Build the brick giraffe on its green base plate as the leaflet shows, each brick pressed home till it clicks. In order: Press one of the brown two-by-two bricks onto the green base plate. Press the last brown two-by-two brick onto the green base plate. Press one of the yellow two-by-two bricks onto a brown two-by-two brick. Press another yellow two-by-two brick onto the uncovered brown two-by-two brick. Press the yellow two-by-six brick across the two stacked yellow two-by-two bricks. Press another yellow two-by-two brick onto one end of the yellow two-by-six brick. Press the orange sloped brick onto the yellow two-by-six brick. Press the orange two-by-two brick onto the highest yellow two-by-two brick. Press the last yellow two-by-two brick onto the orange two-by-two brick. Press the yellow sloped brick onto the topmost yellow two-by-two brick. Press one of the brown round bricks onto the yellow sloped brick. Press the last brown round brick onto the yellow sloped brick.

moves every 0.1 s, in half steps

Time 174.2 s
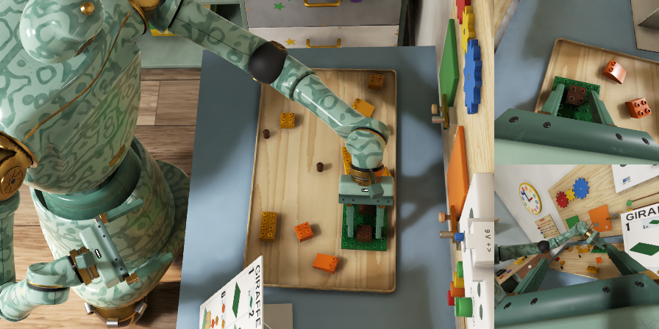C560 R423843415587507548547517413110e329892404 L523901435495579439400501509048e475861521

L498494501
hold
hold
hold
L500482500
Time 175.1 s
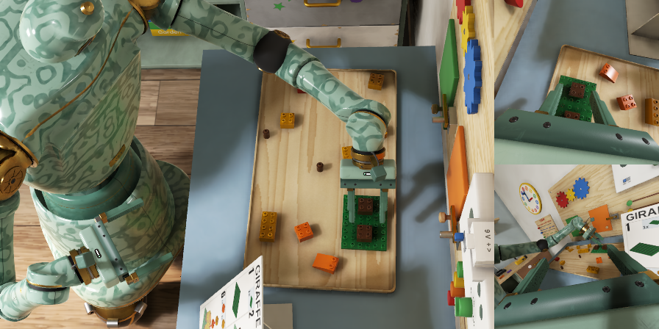C560 R423842416587507549547517413110e329892404 L524889441498579439400501505051e477859527

L522480576498472501504e502528575
L523496584496468502500e493538579
L524504581497468499500
L523510579497468499500
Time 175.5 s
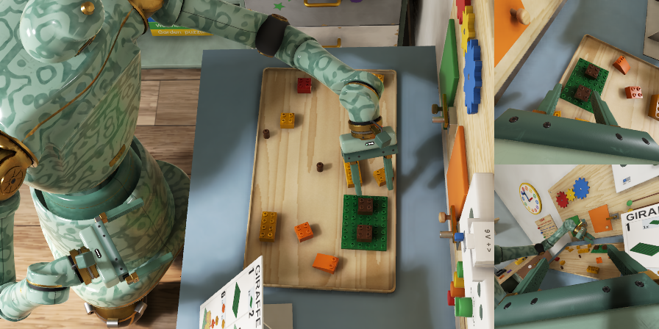C560 R423842416587507549547517413110e329892404 L530889457512578438402502482055e477865543

L522514577498468501500
L519516570498472501500
L517516554500478500503
L511512536500484500500
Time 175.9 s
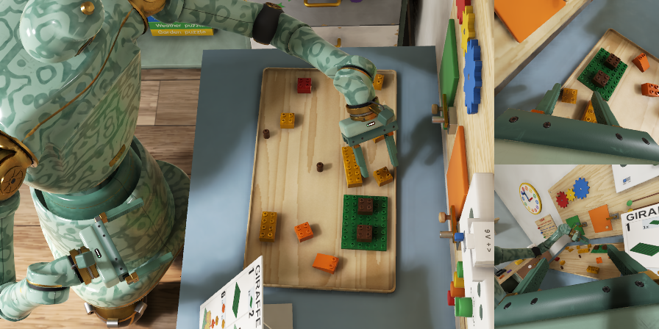C560 R423842416587507549547517413110e329892404 L534892470524577441407501464058e474869555

L505508522500490500500
L502502510
hold
hold
L498500501
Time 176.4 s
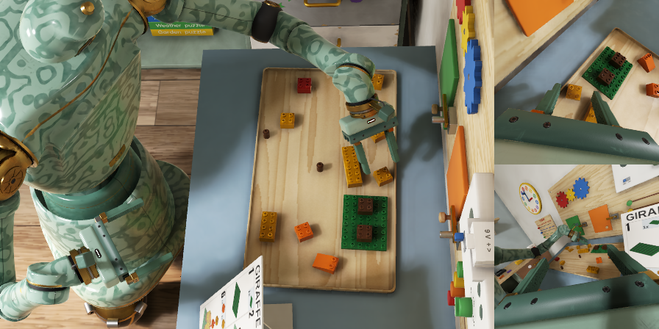C560 R423842416587507549547517413110e329892404 L534893472525577442408501461058e473870557

hold
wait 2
L502504495500500500494
L505510491500502500488
L506518489
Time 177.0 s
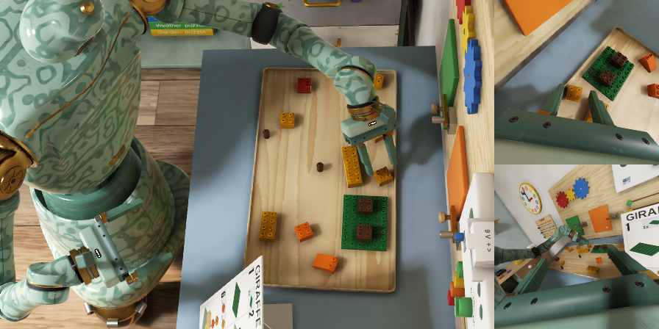C560 R423842416587507549547517413110e329892404 L535895471525577441408501462046e473870556

L507524491499502498500
L504528494
L501526497
L500518500
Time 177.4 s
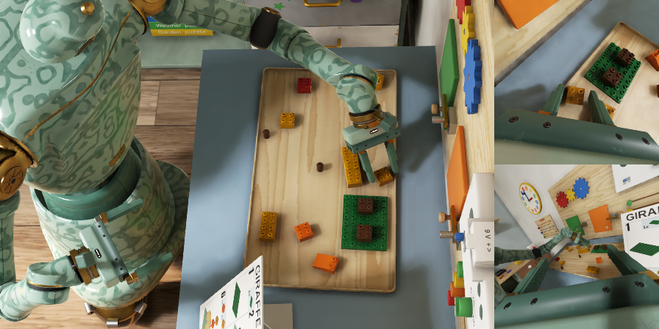C560 R423842416587507549547517413110e329892404 L536900470525577441407501463046e472872554

L500510500
hold
hold
L499498503500500500460
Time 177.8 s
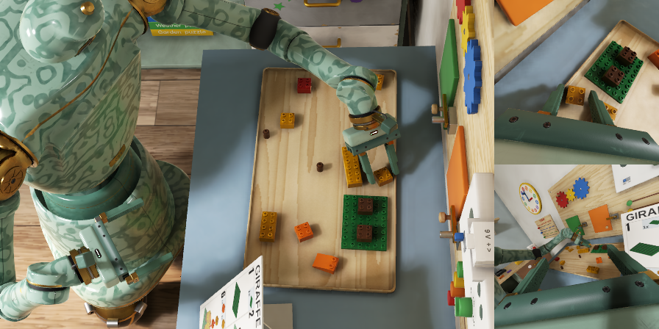C560 R423842416587507549547517413110e329892404 L536901470525577441407501463046e472872553

L499498503500500500460
L500498500500500500461
L500500500
hold
hold
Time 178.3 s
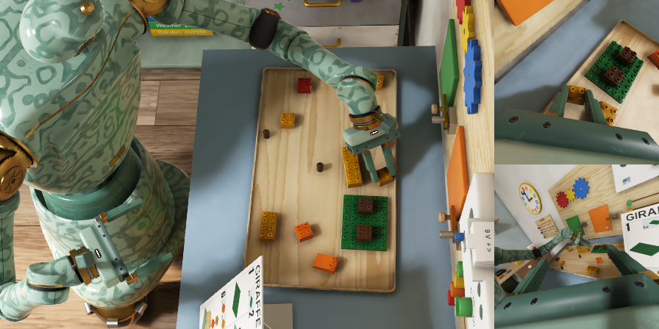C560 R423842416587507549547517413110e329892404 L536901470525577441407501463030e472872553

L497478499
L497458493500502500500e508488494
L490442472500512500500e517478479
L478442449500522500500e523472462
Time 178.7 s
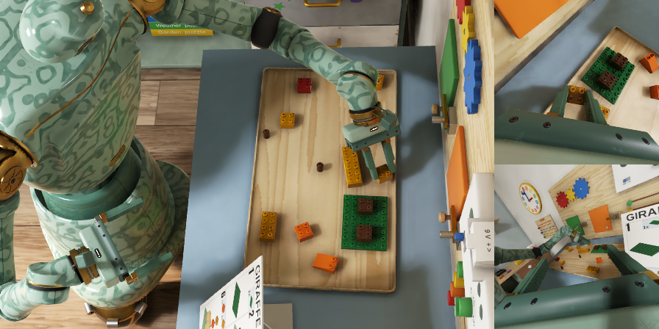C560 R423842416587507549547517413110e329892404 L535894468523577440406501465030e473870552

L471456428500530500500
L466476417500536500500
L465492413500540500500
L464502415500538500500
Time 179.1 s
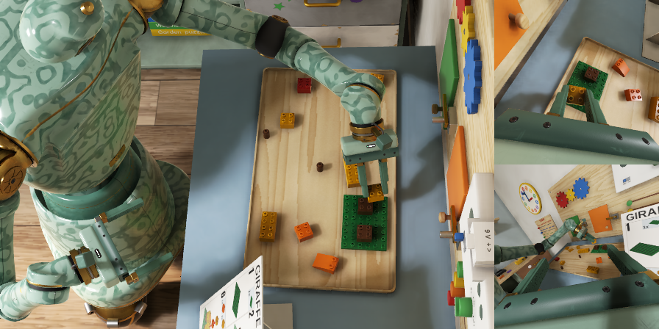C560 R423842416587507548547517413110e329892404 L528888451507577437401501490030e477863539

L468508427500532500500
L475510443499526498500
L485508465499518498500
L489506481500510500500
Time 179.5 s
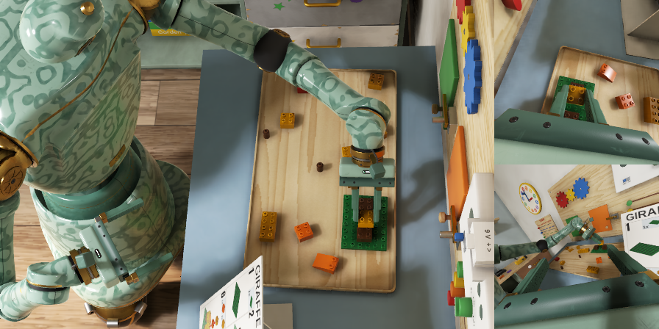C560 R423842416587507549547517413110e329892404 L523891439495577436400501509030e477859527

L497502493
hold
hold
L498498501
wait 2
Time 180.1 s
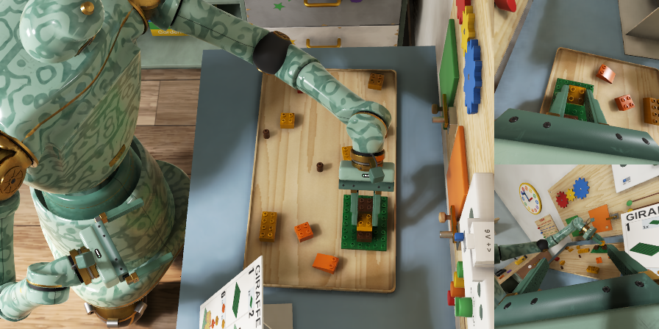C560 R423842416587507549547517413110e329892404 L523891438494577437401501511030e477859526

hold
L499500494
L499502487
L498506486
L498506490
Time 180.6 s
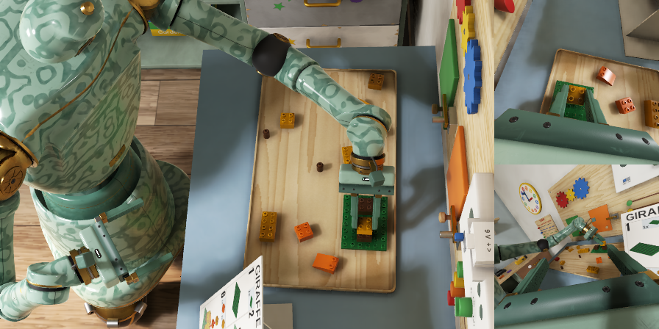C560 R423842416587507549547517413110e329892404 L523892436494577437401501511030e477858524

L498506496500498500500
L497504499
L498504501
L500504500
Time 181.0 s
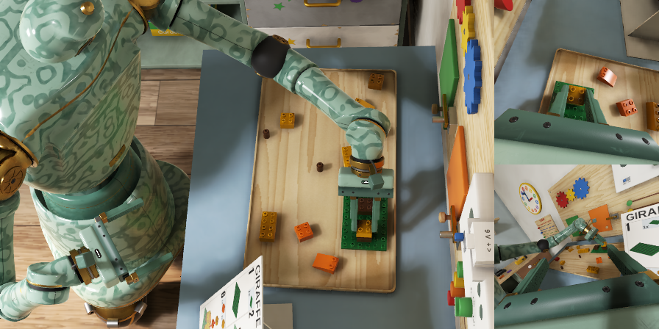C560 R423842416587507549547517413110e329892404 L522893435494577437400501510030e476859523

L500506500
L498506501
L498508501
L500514500
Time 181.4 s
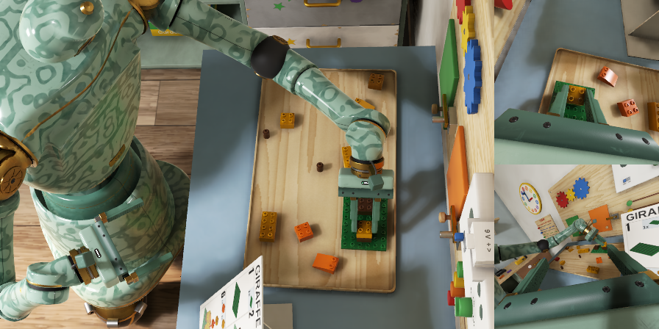C560 R423842416587507549547517413110e329892404 L522894435495577436400501510030e476859523

L499518498
L498524496
hold
L499524498
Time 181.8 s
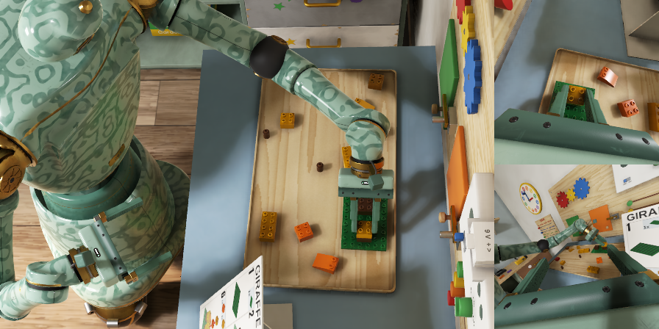C560 R422842416587507549547517413110e329892404 L522894435495576436400501510030e476859523

hold
hold
hold
L498512501
L499504503
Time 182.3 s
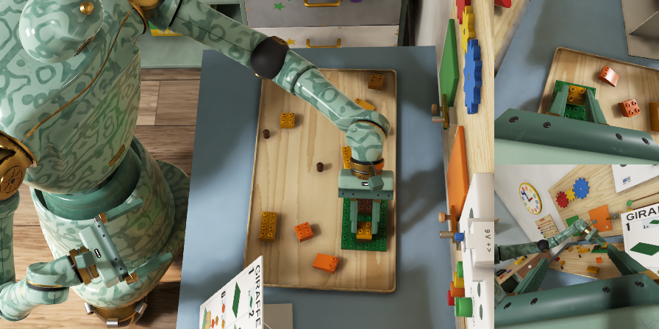C560 R423843416587507549547517413110e329892404 L522895435495577436400501510030e476860523

L498494501
L499494498
L500494500
L503498503
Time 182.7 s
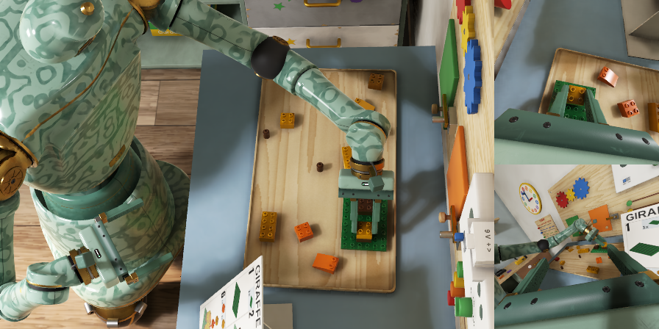C560 R423842416587507549547517413110e329892404 L523894435494577437400501510030e476859523

L501498506
hold
L494498502
L495500498
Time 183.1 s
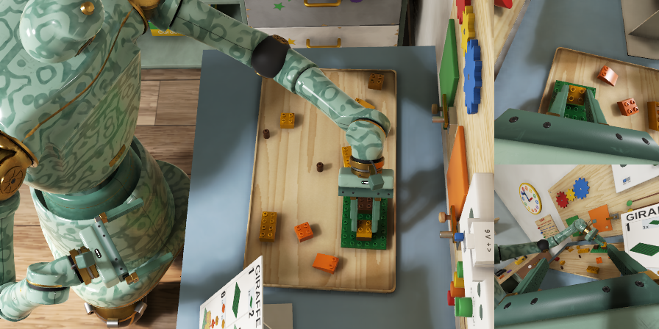C560 R423842416587507549547517413110e329892404 L522894435495577437400501510030e476859524

L497500497
L500500496
L502504499
L500510500
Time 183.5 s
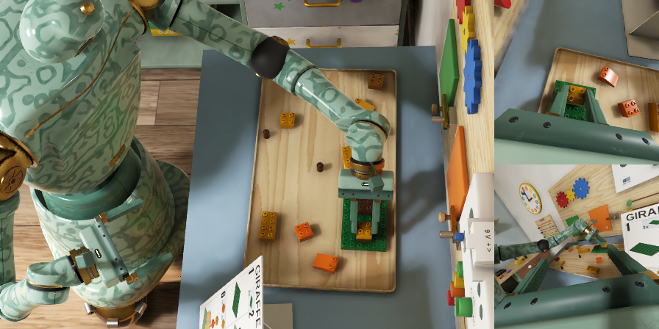C560 R423842416587507549547517413110e329892404 L522895435494577436400501510030e476859523

L498514501e493512494
L500516500
hold
hold
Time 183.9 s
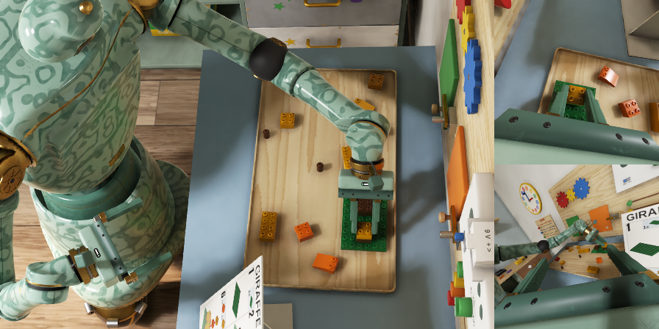C560 R422842416587507549547517413110e329892404 L522895435494576436401501510030e475860522

L499516498
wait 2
L500508500
L501500502502500499518
L499498503
hold
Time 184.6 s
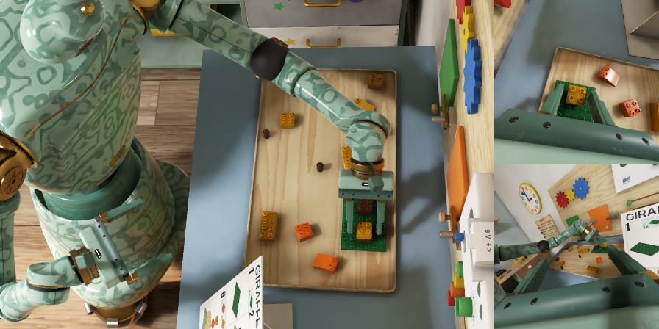C560 R423842416587507549547517413110e329892404 L522895435495577436401501510048e476860523

hold
hold
hold
L500478500
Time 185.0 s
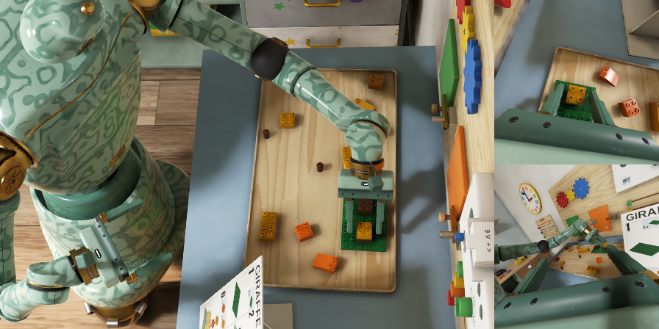C560 R423842416587507549547517413110e329892404 L522894435495577436401501510048e476860523

L498460505
L484458533
L465470565501500502503
L454482590
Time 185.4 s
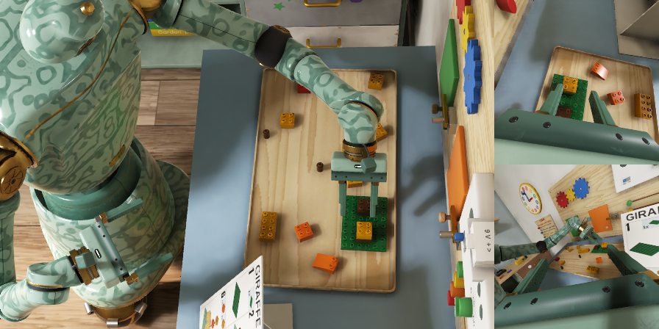C560 R423842416587507549547517413110e329892404 L518887444495577436400501510051e478861532

L450492596501500502503
L449500598e482532606
L449504598503502501500e476526602
L448506601e473518603
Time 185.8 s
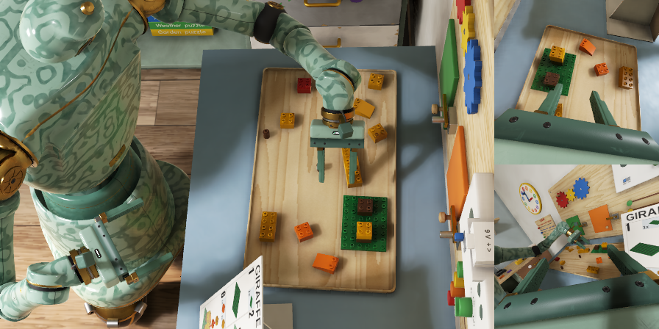C560 R423842416587507549547517413110e329892404 L508887464495578437400502510053e475868554

L447508599503500501504e468510603
L449510598503500501500e464504603
L449510598e458496601
L449512598503500501500e453488603
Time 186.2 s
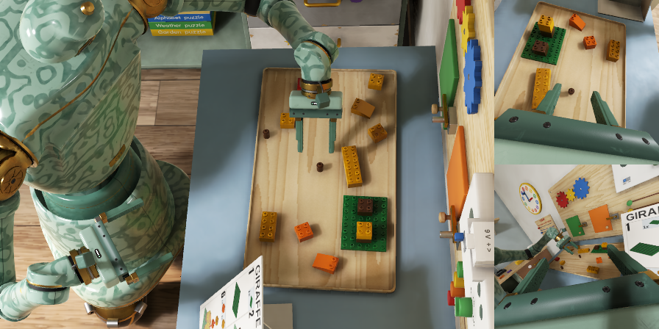C560 R423842416587507549547517413110e329892404 L498889484496579438400502509057e467869575

L449512598503500501500e448480601
L449514598e443470601
L451516598503500501500e437460597
L456516584
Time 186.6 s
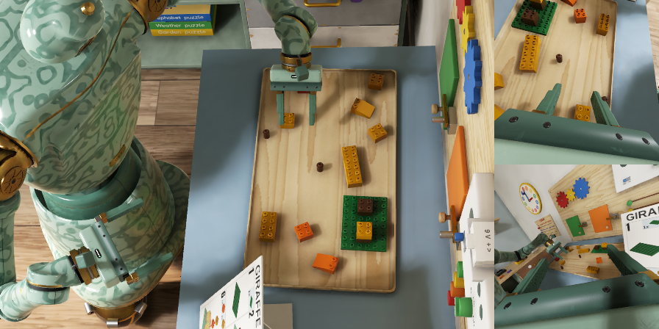C560 R423842416587507549547517413110e329892404 L488892503496580439400502509057e456863596

L465512570503500501500
L475510548
L484506529
L493504514
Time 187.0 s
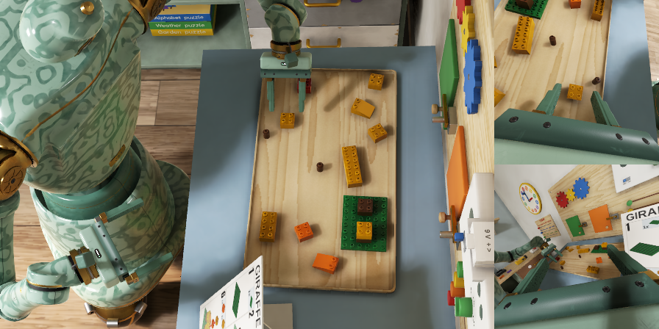C560 R423842416587507549547517413110e329892404 L483894512496580440400501509057e447857606

hold
hold
hold
hold
L498504494500500500496
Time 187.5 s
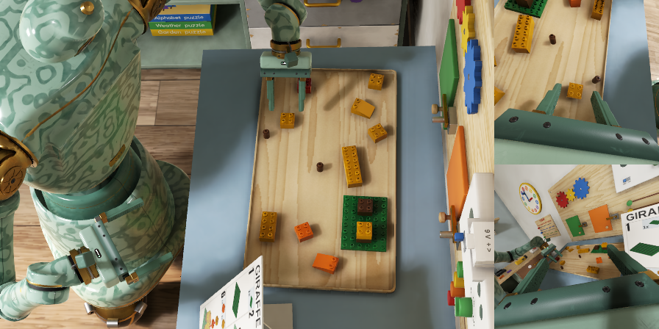C560 R423842416587507549547517413110e329892404 L483894512495580440400501509057e447857607

L500510489500500500490
L500520485
L501528487
L499530492
